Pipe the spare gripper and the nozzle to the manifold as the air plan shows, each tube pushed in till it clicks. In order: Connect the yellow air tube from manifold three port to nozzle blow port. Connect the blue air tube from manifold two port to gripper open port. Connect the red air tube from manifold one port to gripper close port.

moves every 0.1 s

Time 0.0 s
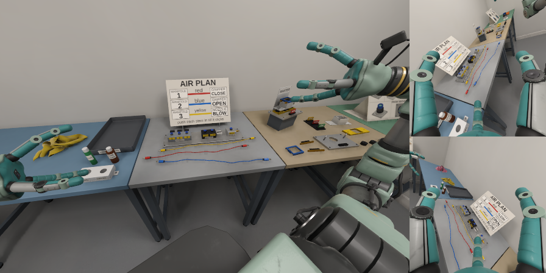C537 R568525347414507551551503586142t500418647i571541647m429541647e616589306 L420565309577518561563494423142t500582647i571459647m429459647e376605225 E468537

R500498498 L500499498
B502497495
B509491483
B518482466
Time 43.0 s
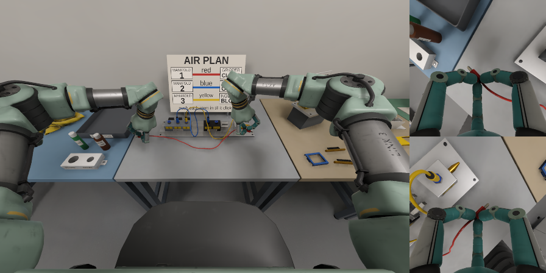C547 R547607364534594505530494405009t500487632i509506631m489507632e583543319 L432610358461591511543508590008t500513632i509495631m489493632e399544310 E500546

R456447530513518527500 L528447533512479474500
R455452531514519527500 L529451535513478473500
R456461530514519528500e491511504 L529457535513478473500
R458469529514519528500e493519504 L529463535512478473500
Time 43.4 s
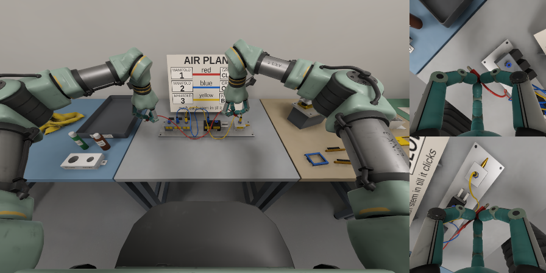C547 R533593373510599514511513401009t500487632i509506631m489507632e581542319 L440596368483597516522488597008t500513632i509495631m489493632e399542310 E500546

R463479527514519528500e498528503 L527471534512478474500t500497499i498500499m502503499
R468487525514519528500t500502499i499499500m502498499 L526479532512478474500
R474498521514519528500t500503499 L522488528513478474500
R480507517514519527500i498498499m503498498 L518496524513478473500
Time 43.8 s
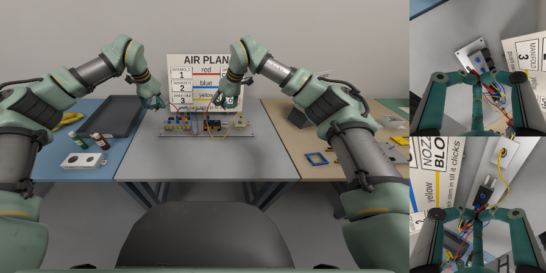C547 R521588382484594530483527405008t500487632i509505631m489507632e582551319 L450588379507596528492473596008t500513632i508495630m489493633e400548311 E500546

R486515512514518527500 L514505520513478473500t500497498i499501500m503503498
R490520508513517525500t500503498m504497497 L511512516513478474500e489552491
R495523505510513520500i499499500 L508517511512479475500
R497523502507509514500i500500501m503497498 L505520507511481477500t500498498i501500500
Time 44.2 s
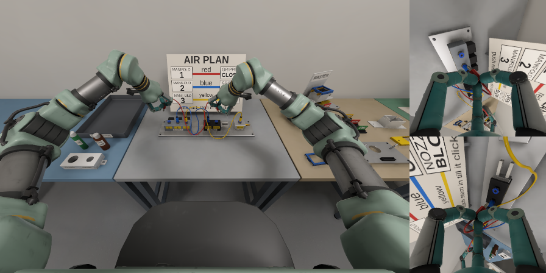C547 R516595387466581548455531416007t500487632i508504630m489507632e587568316 L455592386527584547456468584007t500513632i508496630m489493633e396562309 E500546

R499521500t500502499m502497498 L503521503508486483500m502503498
R499517498 L502521501505492490500
R500512498 L501518499
R501508498501500500500 L501515499t500498499
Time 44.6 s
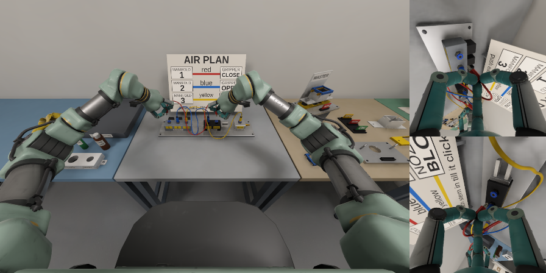C547 R516600387464578551452531418007t500487632i508504631m489507632e589576314 L455599387532578554445469577008t500513632i508495630m489493633e394574305 E500546

R501504499 L501511498
L501507498
hold
hold
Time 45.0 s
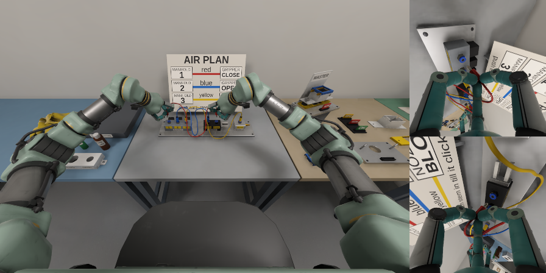C547 R516601387464578552452532418007t500487632i508504631m489507632e589577314 L455601387532578554445469577008t500513632i508495630m489493633e393576304 E500546

L501499499
hold
hold
hold
R501502498501500502500 L500502498503500498500
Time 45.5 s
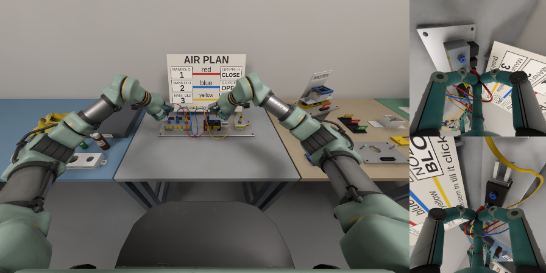C547 R516601387464578552452532418007t500487632i508504631m489507632e589577314 L455601387532578554445469577008t500513632i508495630m489493633e393576304 E500546

R502506497503500503500 L499505497505500496500
R503509496504500505500 L498508496507500494500
R503509496505500505500 L498508496507500493500
R503509496505500505500 L499509496507500493500
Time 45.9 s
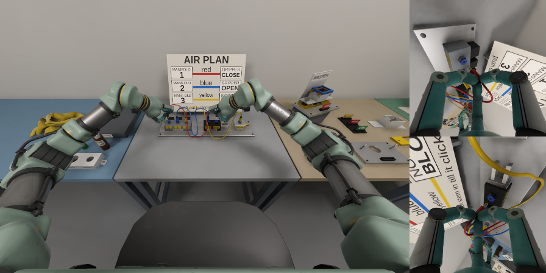C547 R516603387461575554451532419007t500487632i508504631m489507632e591582311 L455603387535574558443467576008t500513632i509495630m489493633e391581300 E500546

R503508496505500505500 L499509496507500494500
R502507497 L499508497505500496500
R501506498 L499506497
R500506499 L500505498
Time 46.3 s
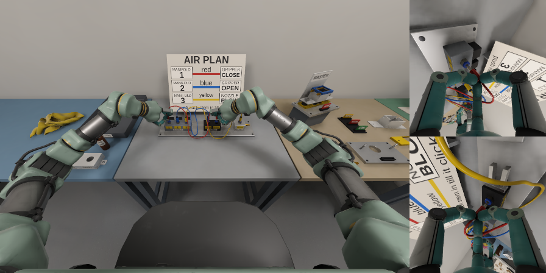C547 R517607386457570557449534421007t500487632i508504631m489507632e593587309 L455607386539567563441466573008t500513632i509495630m489493633e389587296 E500546

R500505499i500501500m501497499 L501505499
R500505499 L501505499
R500505499 L501505499
R500505499 L500506498500500500500
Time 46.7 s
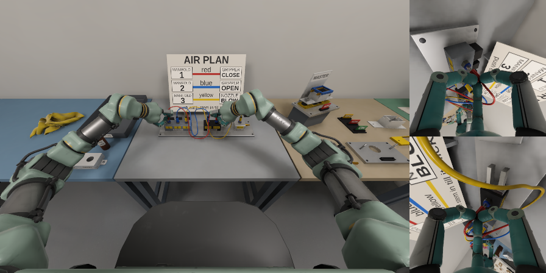C547 R517608386457570558449534421008t500487632i508505631m489507632e593588308 L455608387540566563441466573008t500513632i508495630m489493633e389588296 E500546

R500505499 L500507498
R500505499 L500506499
Lt500496498i499500500
Ri499499500m503497498 Lt500496497m505502497
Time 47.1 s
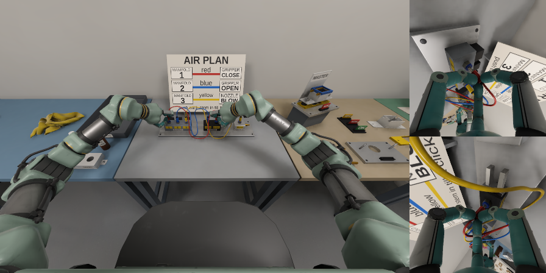C547 R517609387457570558449534421008t500487632i508505631m488506633e593589308 L455609387540566564441465573010t500514633i508495630m486494633e389589296 E500546

R500502499t500503498i499499499 Lm506502497
Rm504497497
hold
hold
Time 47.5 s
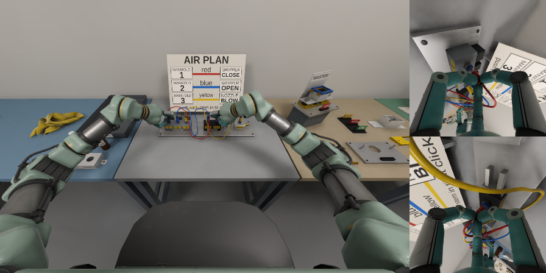C547 R517609387457570558449534421008t500487632i507504630m488506633e593589308 L455609387540566563441466573009t500514632i508495630m487493633e389589296 E500546

R500500499493500495500t500505497i497498498m507496495 Lt500495496i497502497m509504495
R500500499486500490500t500507496i495497496m510495493 Lt500493495i494503496m511506493
R500499500480500485500i495497496
R499500499478500483500t500507496 L500501500t500493495i496502498m511506493
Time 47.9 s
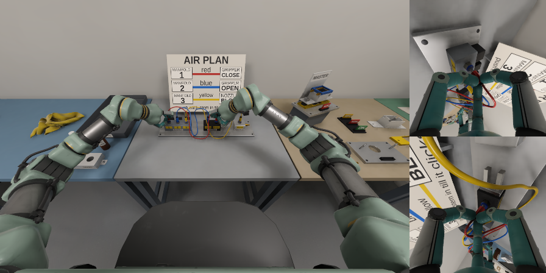C547 R517609387463579549452529417004t500488632i504502627m489507632e589582313 L455609387540566563441466573007t500513632i506496628m487493633e389589296 E500546

R499500499477500483500i498498499 Li497502499
R500501499478501484500 L500502500i498501500
R501503498484501488500 L500503499
R501506498 L500504499
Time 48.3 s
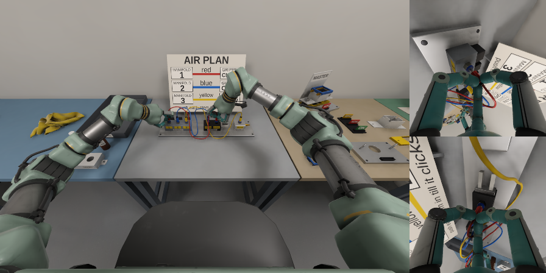C547 R517609386478593529456517412004t500488632i504503628m489507632e579568320 L455610387540566563441466573007t500513632i505497628m487493633e390589296 E500546

R501510498 L500504499
R501513498 L501505499
R501515498 L501504500
R501515498
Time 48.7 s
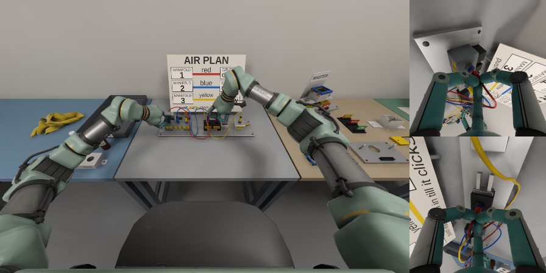C547 R517611386481594527456517412005t500488631i505503628m489507632e577568321 L455610387540566563441466573007t500513632i505497628m487493633e390589296 E500546

R501512499 Lt500492494i499500501m511506492
hold
hold
R501505498i497498499 L501502500t500494496m509505494
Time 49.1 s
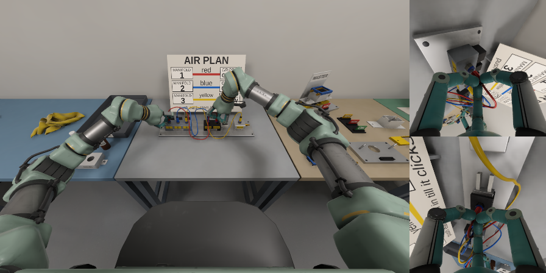C547 R517611387480594528456517412005t500488631i505503628m489507631e577568321 L455610387540566564441466573007t500513632i505497628m487493633e390590296 E500546

R501500498t500502499i502501501m504497497 L501500500t500498498m503502498
R501499498t500493501i511506504m495502500 L501499500496500503500t500501500i501500500m499500500
R501496498t500486503i518510505m489506501 L501498501492500505500t500502500i502499500m498499500
R503486496t500485504i516509504m488507502 L502497501486500509500t500504500i504498500m497498500
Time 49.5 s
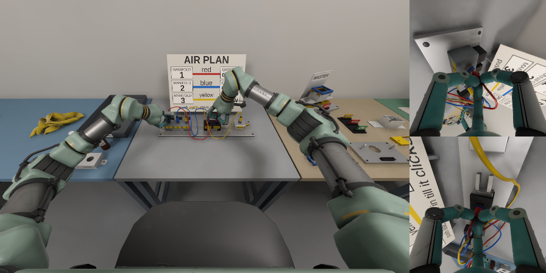C547 R517611386481595526456516412017t500482632i513507631m486508631e577567320 L455611387538569561442467574008t500514632i506497628m486493633e390588297 E500546

R506472492t500491501m488506502 L503495501481500512500t500505500i505497500m496497500
R512454483t500497499m492504501 L503493501478500514500i507496503
R519442473m497501500 L502493501477500515500i507496504m499499500
R525442465m501500500 L503493501477501516500i506497504
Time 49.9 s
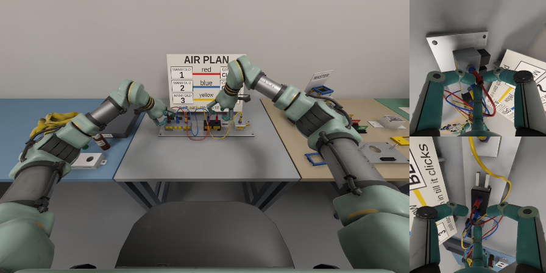C547 R520599382481594527456516412039t500473633i522513633m474514633e582560319 L455610387527586544446476581020t500519632i512493630m483490633e397576306 E500546

R528452460m503499500 L503494501478501515500
R526468462e532489487 L503494501481501513500i502499501
R521481468 L502495501485500510500
R513491479 L501496500490500507500m500500499
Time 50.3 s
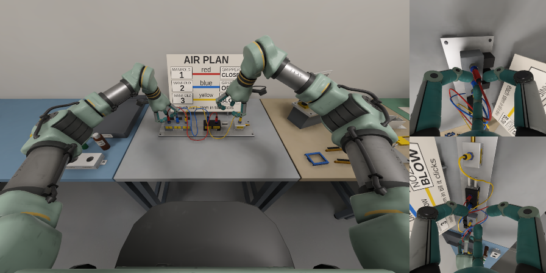C547 R528586370481594527456516412037t500473633i523513633m477514633e593554315 L455609387514596523449487585022t500519632i516491632m483490633e408564315 E500546

R507496488
hold
hold
hold
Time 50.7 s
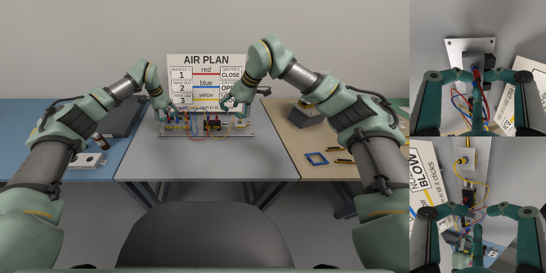C547 R530586367481595527456516412037t500473633i523513633m477513633e596554314 L455609387511598518450490586022t500519632i516491632m484490632e411561317 E500546

L500499499
Lm500501501
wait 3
L499500499
hold
Lm499500500
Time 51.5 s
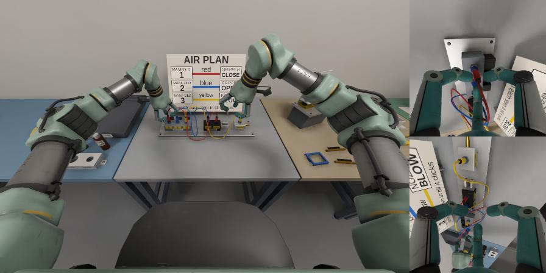C547 R530586367481595526456516412037t500473633i523513633m477513633e596554314 L455609387511598518450490586022t500519632i516491632m484491633e411561317 E500546

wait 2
Lt500495501i496502501m505503500
hold
Lt500495500i496502500
Lt500495500i495503500m505503500
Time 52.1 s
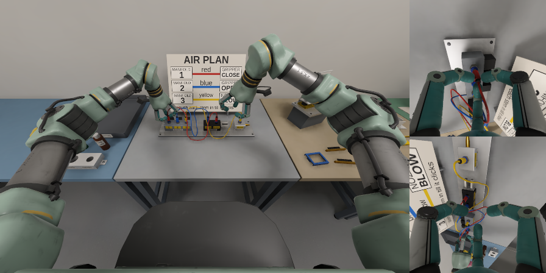C547 R530586367481595526456516412037t500473633i523513633m477513633e596554314 L455609387511598518450490586013t500515633i513493633m488493633e411561317 E500546

Lt500496500i495503500m505503500
Lt500496500m505503500
Lt500498498i496502497m504502497
Lt500492494i488506490m512506490
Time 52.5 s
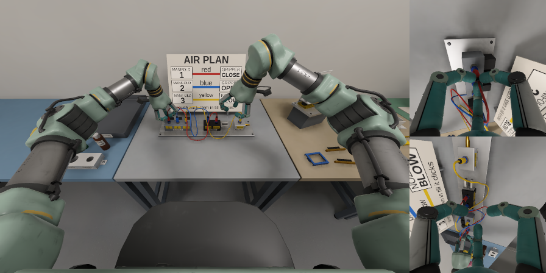C547 R530586367481595526456516412037t500473633i523513633m477513633e596554314 L455609387511598518450490586008t500512634i511494634m489494634e411561317 E500546

Lt500488489i482510483m518510483
Lt500490493i485508487m514508488
hold
Lt500489492i483509485m516509487
Lt500491493i485508487m514508489
hold
Lt500490492i484509486m515508488
Lt500488491i482510484m517509486
L500501499t500487490i480511482m518510484
L500503499t500488491i482510484m517509486
L500506499t500490492i484509486m515508488
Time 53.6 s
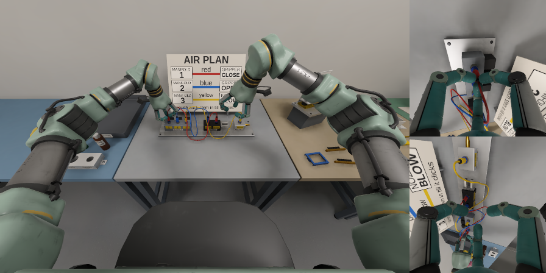C547 R530586367481595526456516412037t500473633i523513633m477513633e596554314 L455609387511598518450490586007t500511632i511494634m490495633e411562317 E500546

L500509499t500489491i482510484m517509486
L500511499t500487490i480511482m518510484
L500512499i480511481m519510484
L500514499t500485489i479512481m520511482
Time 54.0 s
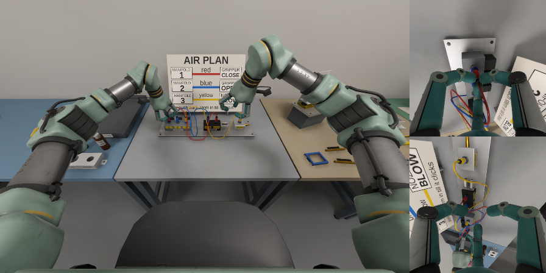C547 R530586368481595527456516412037t500473633i523513633m477513633e595554315 L455610388511598519450489586008t500512632i511494633m490495632e411562318 E500546

L500515499
L500516499
hold
hold
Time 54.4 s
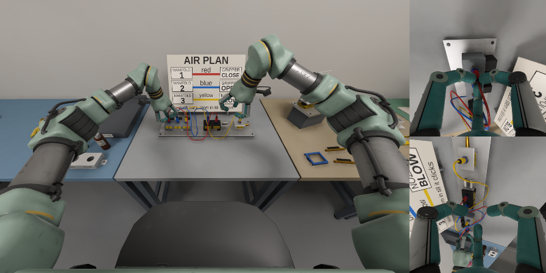C547 R530586368481595527456516412037t500473633i523513633m477513633e595554315 L455611388511598519450489586008t500511632i511494633m490495632e411563318 E500546

hold
L500506499t500486490i480511482m520511483
L500501499t500492494i486508488m513507489
L500499499t500505500i501499496m499499497
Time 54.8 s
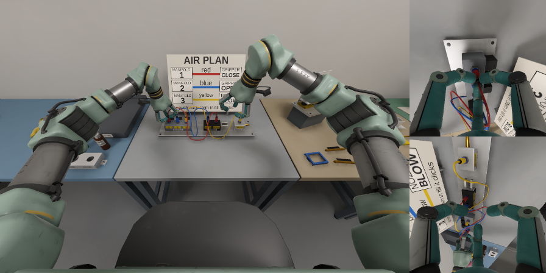C547 R530586368481595526456516412037t500473633i523513633m477513633e595554315 L455611388511598518450490586008t500512632i511494633m490495632e411563318 E500546

L500497499t500514501i511493499m489493500
L499486497t500516503i513492500m486492501
L497472493t500512502i512493502m485491502
L492453483t500504500i506497501m488493501
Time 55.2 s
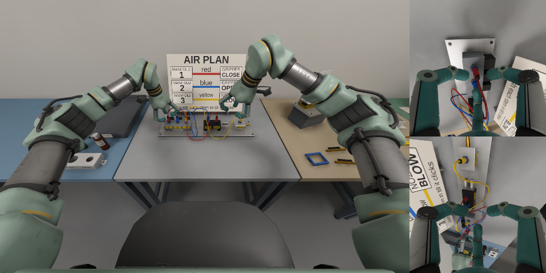C547 R530586367481595526456516412037t500473633i523513633m477513633e596554314 L454607386511598518450490586037t500527634i523487632m477487632e411561316 E500546

L484441474i501499501m492495501
L476442465m500500501
L472452459m504502500
L473469461
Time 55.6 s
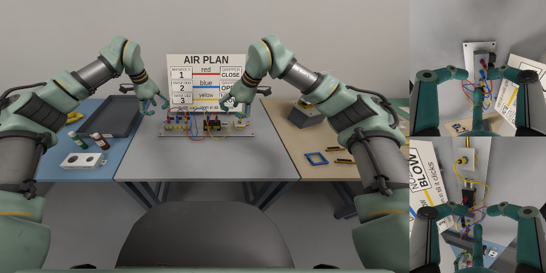C547 R530586367481595526456516412037t500473633i523513633m477513633e596554314 L448591377511598519450489586040t500527633i523486633m474485633e400551312 E500546

L478482467
L486491478m501501500
L493496488
L498498495
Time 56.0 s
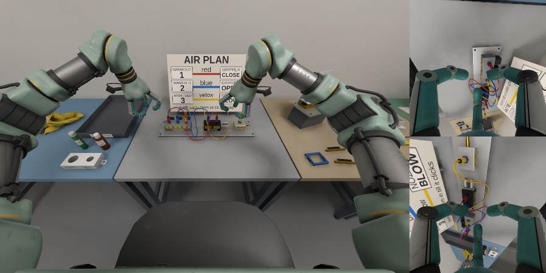C547 R530586367481595526456516412037t500473633i523513633m477513633e596554314 L442586369511598518450489586038t500527633i523486633m477486633e392549307 E500546

hold
hold
hold
hold
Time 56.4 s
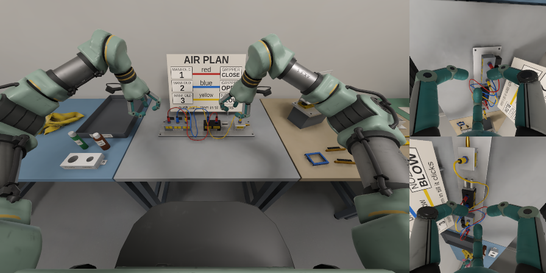C547 R530586367481595526456516412037t500473633i523513633m477513633e596554314 L442586369511598518450490586038t500527633i523486633m477486633e392549306 E500546

hold
hold
hold
hold
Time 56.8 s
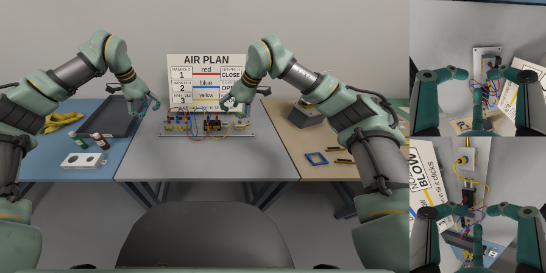C547 R530586367481595526456516412037t500473633i523513633m477513633e596554314 L442586369511598518450490586038t500527633i523486633m477486633e392549306 E500546

done
